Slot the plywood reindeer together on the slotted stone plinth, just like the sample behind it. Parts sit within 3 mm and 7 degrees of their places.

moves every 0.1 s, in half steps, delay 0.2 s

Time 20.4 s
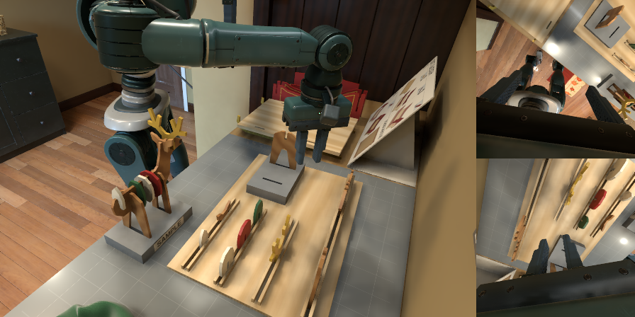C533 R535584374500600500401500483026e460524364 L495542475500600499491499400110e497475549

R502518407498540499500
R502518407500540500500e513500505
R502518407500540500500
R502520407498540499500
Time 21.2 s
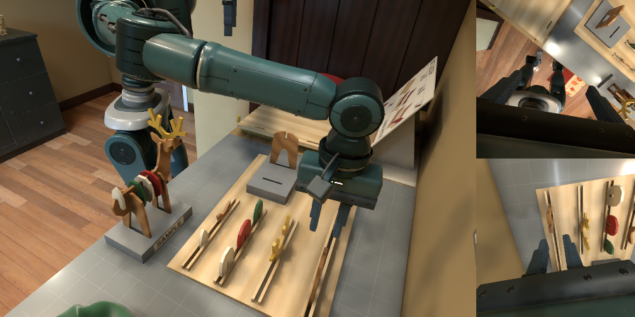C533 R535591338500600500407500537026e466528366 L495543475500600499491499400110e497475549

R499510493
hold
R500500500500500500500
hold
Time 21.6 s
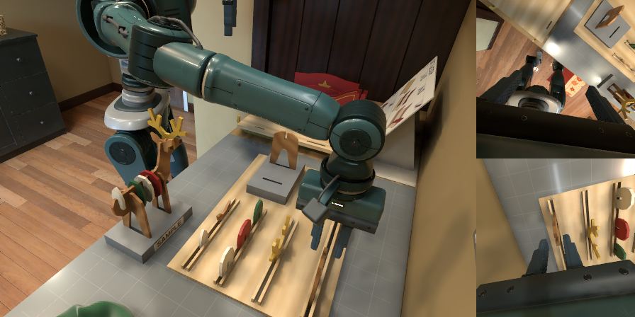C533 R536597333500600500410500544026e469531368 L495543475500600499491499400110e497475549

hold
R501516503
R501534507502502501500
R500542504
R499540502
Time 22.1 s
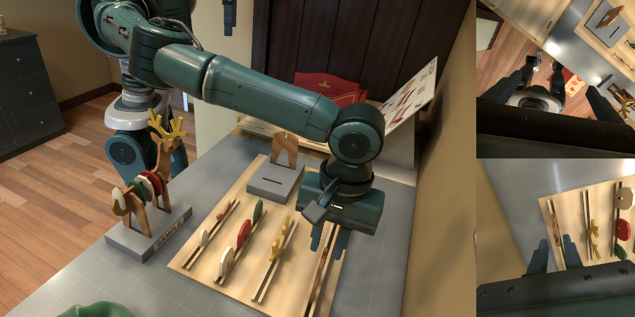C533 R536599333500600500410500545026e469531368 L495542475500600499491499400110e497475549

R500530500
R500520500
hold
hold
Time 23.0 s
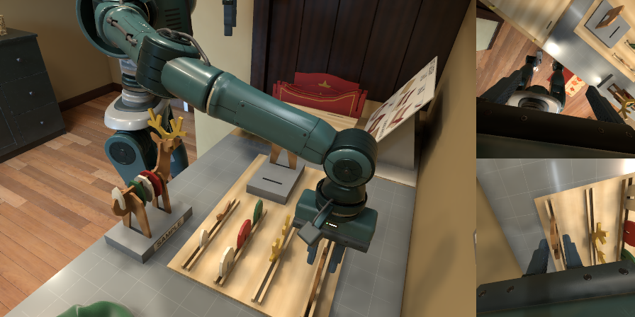C533 R536607334499600501411499545021e471535369 L495543475500600499491499400110e497475549

hold
hold
R500492500
R500474500
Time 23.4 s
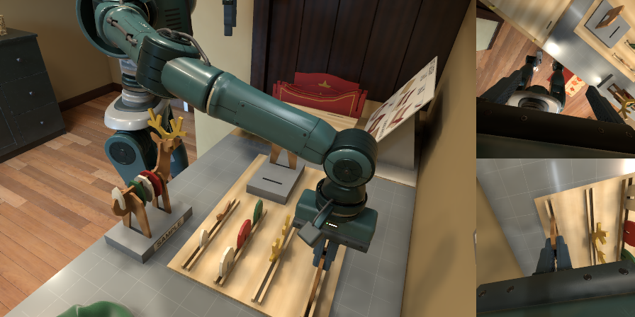C533 R536607334499600501411499545006e471535369 L495543475500600499491499400110e497475549

R500448500500498500500
R501420503500492500500
R501408507500482500500
R500410518500470500500
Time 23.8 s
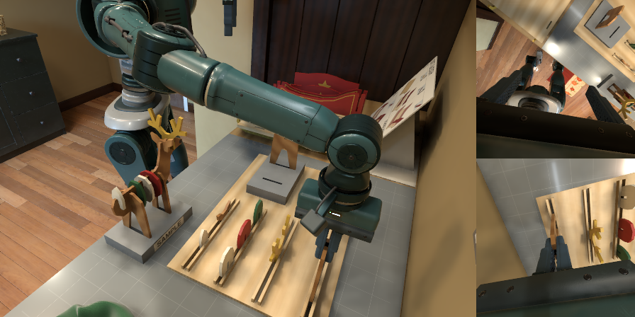C533 R536600334499600501410499544005e470533368 L495543475500600499491499400110e497475549

R496422529500462500500
R493432546500460500500
R492446561500460500500
R490462573502460501500e470482489
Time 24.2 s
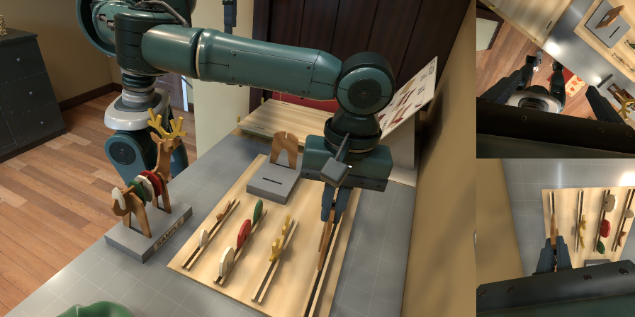C533 R535582338500600500403500523005e466526366 L495543475500600499491499400110e497475549

R489480580502460501500
R489494584502460501500
R489506584500460500500
R489514584500460500500
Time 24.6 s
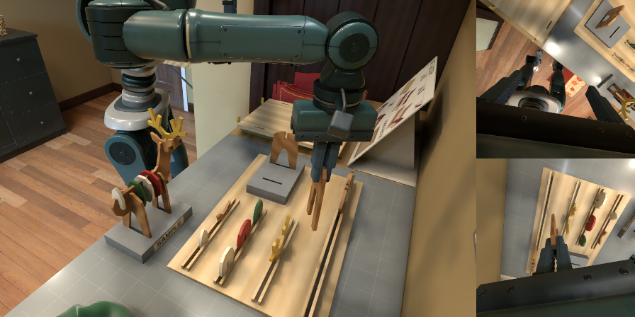C533 R533575353500600500400500494005e459522363 L495543475500600499491499400110e497475549

R488520581502460501500
R488524581502460501500
R488526581502460501500
R489526580500460500500
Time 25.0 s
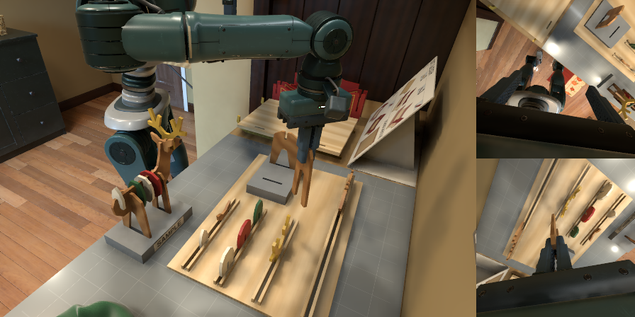C533 R531577368500600499405499469005e456523362 L495542475500600499491499400110e497475549

R488528581500460500500e513500505
R489528580502460501500e515496505
R489526580502460501500
R489528580500460500500
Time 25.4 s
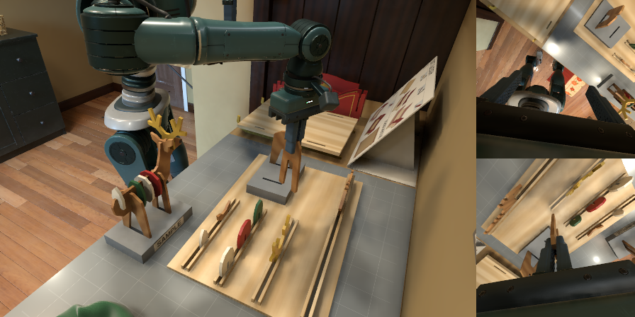C533 R529584387500600499420499440005e457524362 L495543475500600499491499400110e497475549

R490530578500460500500
R488534577502460501500
R490536564502466501500
R493542546500474500500
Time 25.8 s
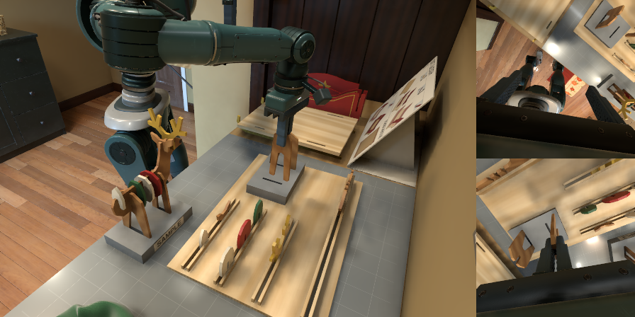C533 R527590403499600498441498419005e462524364 L495543475500600499491499400110e497475549

R496536525500486500500
hold
R499504502
R500500500501500498500
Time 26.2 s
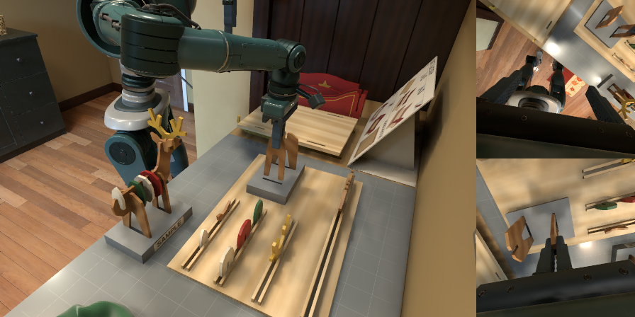C533 R525597412499600498455498411005e467527367 L495543475500600499491499400110e497475549

hold
hold
hold
R497504496
R497508496
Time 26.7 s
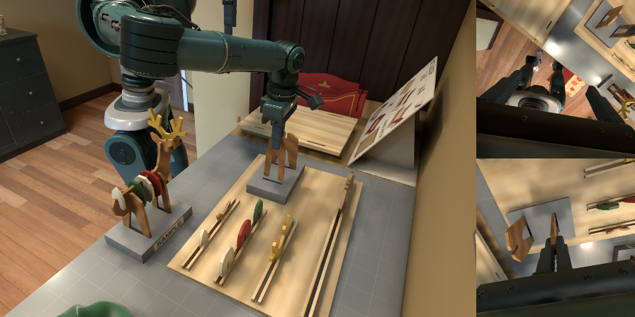C533 R525598412500600499455499411005e467527367 L495543475500600499491499400110e497475549

R496510498
R498510499
R500512500
R500512500
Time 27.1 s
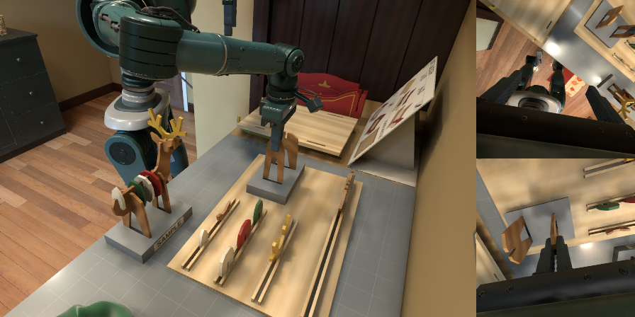C533 R525599412500600499455499411005e467527366 L495543475500600499491499400110e497475549

R500512500
R500512500
R500512500e504496502
R500510500
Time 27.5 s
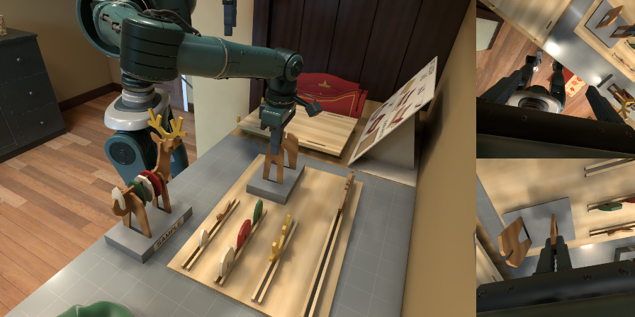C533 R525602412500600499455499411005e467528366 L495543475500600499491499400110e497475549

R500508500
R500508500
hold
R500504500
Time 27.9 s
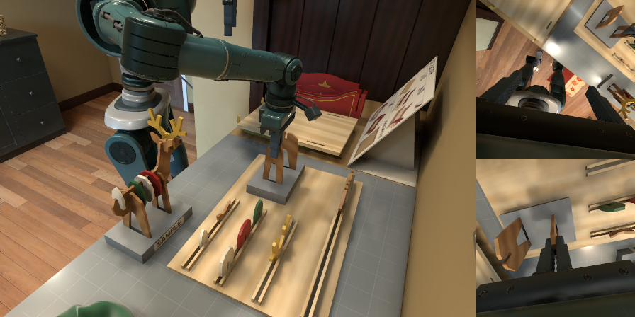C533 R525604412500600499455499411005e468528367 L495543475500600499491499400110e497474549

hold
hold
R500500500
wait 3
R500500500500500500510
R500500500500500500507
hold
hold
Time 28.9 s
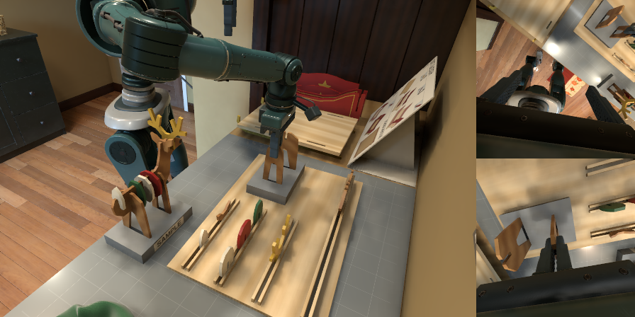C533 R525604412500600499455499411008e468528367 L495543475500600499491499400110e497474549

R500498500
R500484500
R503466499
R505444498500508500500
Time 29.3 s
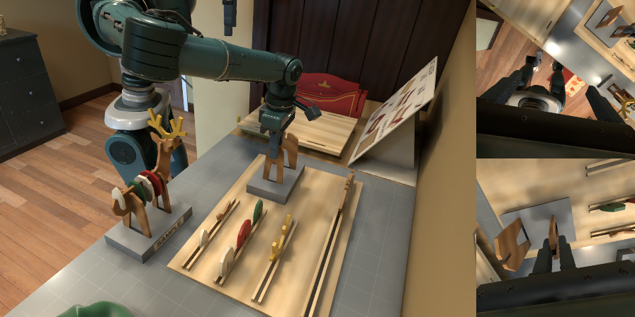C533 R525604412500600499455499411012e468528367 L495543475500600499491499400110e497474549

R510434498499516502500
R522444496500528500500
R535468493500534500500
R543488490500538500500
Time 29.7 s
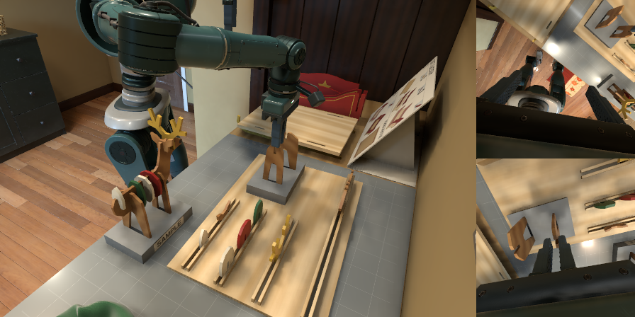C533 R526593411500600499450499414012e467525366 L495542475500600499491499400110e497474549

R547502488500540500500
R546512490500540500500
R546516490500540500500e532498521
R544520489500540500500
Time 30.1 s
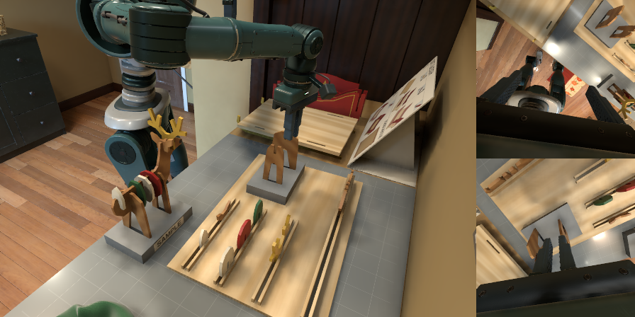C533 R534589410500600499429499430012e471524369 L495543475500600499491499400110e497474549

R544522489500540500500
R541524489500538500500
R541526489500538500514
R541526489500540500500
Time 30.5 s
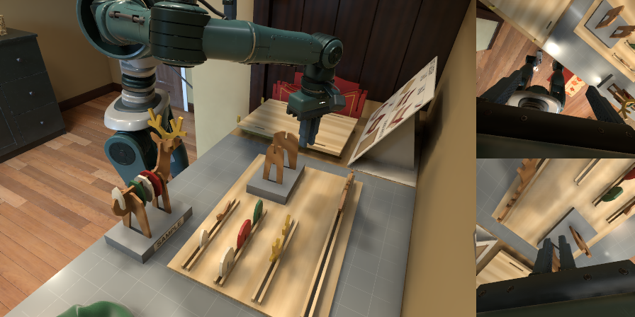C533 R543593408499600499412499453012e477525373 L495542475500600499491499400110e497475549

R540526491498540499500
R540526491499538497500
R541526489501538498500
R541526489500540500500
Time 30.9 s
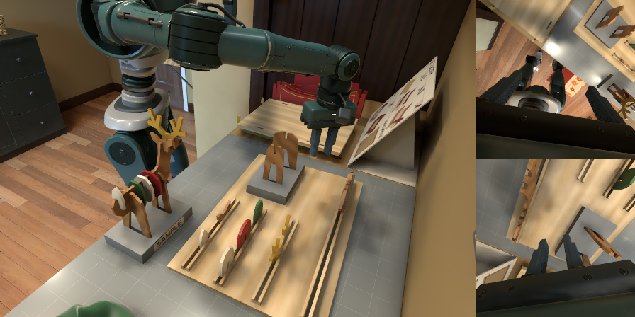C533 R552598406499600500402499480026e484527378 L495542475500600499491499400110e497475549

R541526489500540500500
R540526491500538500500
R539526490498538499500
R536530491498538499500
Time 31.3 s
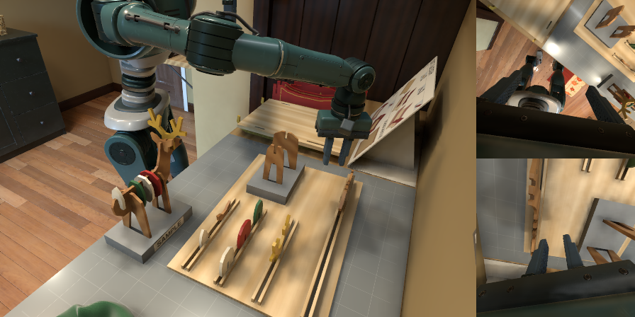C533 R560604404499600500400499509026e490531383 L495543475500600499491499400110e497475549

R536534491498538499500
R529538492500530500500
R518538496500520500500
R508524497501512498500
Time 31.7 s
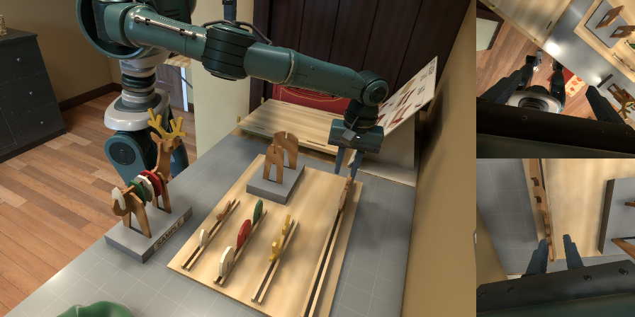C533 R568610402499600500407499536026e496536391 L495543475500600499491499400110e497475549

hold
hold
hold
R503520499498498499500
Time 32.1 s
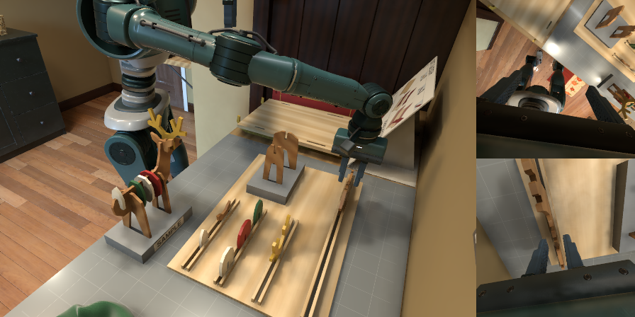C533 R570615401499600501411499545026e498540395 L495543475500600499491499400110e497475549

R503538499496498500500
R502542501
R502530501
R500516500
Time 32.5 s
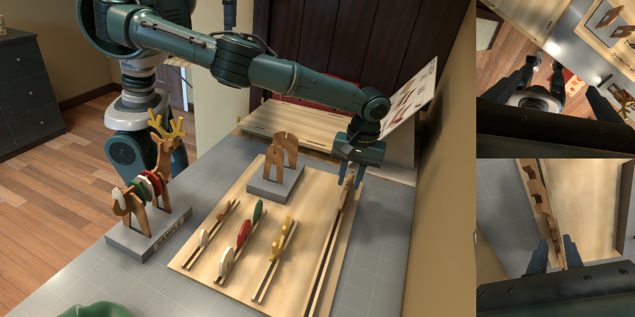C533 R570618401500600500410500545026e498542397 L495543475500600499491499400110e497475549

hold
hold
R500500500500500500474
hold
hold
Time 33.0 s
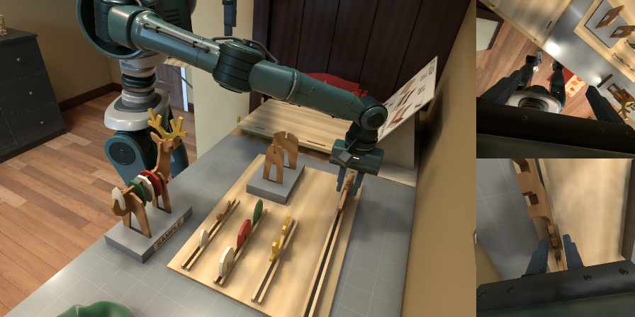C533 R571623401499600499410500544026e499544399 L495543475500600499491499400110e497475549

hold
hold
hold
R500492500
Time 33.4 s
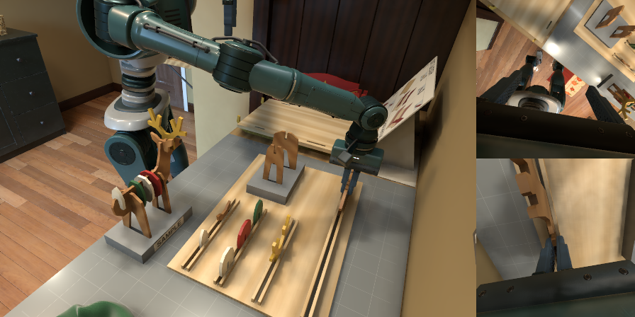C533 R571623401499600499410500544006e499544399 L495543475500600499491499400110e497475549

R500476500
R500450500
R499426502
R485414508
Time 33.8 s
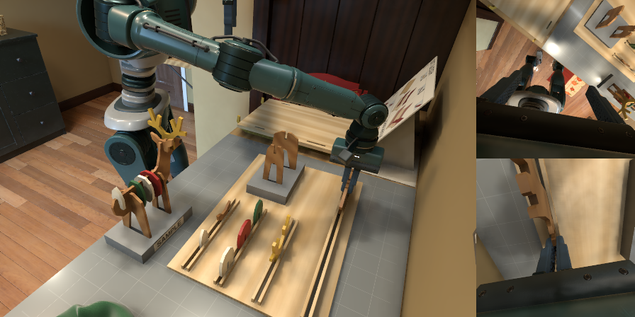C533 R571621401499600499410500544005e499543398 L495543475500600499491499400110e497475549

R459416519e465436444
R435424530502500501500
R423434537
R419440540
